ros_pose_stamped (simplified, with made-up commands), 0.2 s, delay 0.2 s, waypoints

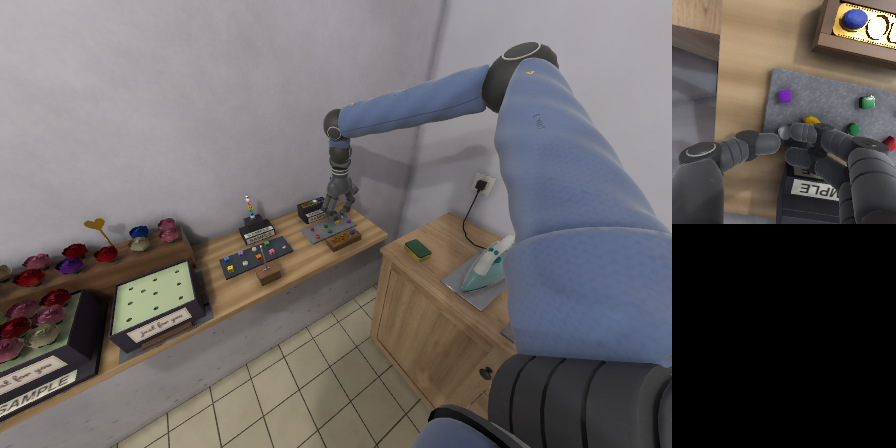R 822 -363 16, 0 1 -100, -30 95 1, 7, tips 0 -16 158, 15 16 160, -15 12 158. Camera 137 -42 530, 74 -33 -59, -41 -91 0
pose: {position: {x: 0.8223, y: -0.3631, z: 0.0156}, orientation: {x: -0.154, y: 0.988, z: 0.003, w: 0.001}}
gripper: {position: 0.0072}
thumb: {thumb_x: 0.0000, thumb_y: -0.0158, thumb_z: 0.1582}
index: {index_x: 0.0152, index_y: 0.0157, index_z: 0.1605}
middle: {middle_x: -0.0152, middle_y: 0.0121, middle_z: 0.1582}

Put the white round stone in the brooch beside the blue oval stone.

pose: {position: {x: 0.8223, y: -0.3630, z: 0.0198}, orientation: {x: -0.158, y: 0.987, z: 0.001, w: 0.003}}
gripper: {position: 0.0000}
thumb: {thumb_x: 0.0000, thumb_y: -0.0123, thumb_z: 0.1562}
index: {index_x: 0.0152, index_y: 0.0112, index_z: 0.1579}
middle: {middle_x: -0.0152, middle_y: 0.0098, middle_z: 0.1589}
